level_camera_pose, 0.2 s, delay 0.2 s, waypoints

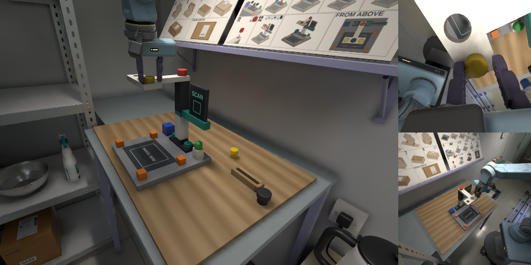R -134 100 503, -6 99 16, 93 0 36, 33. Camera 392, 2 44 90, 100 -5 0
R467525376494599516593500536033

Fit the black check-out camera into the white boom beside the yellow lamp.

R466525376494599516593500536032
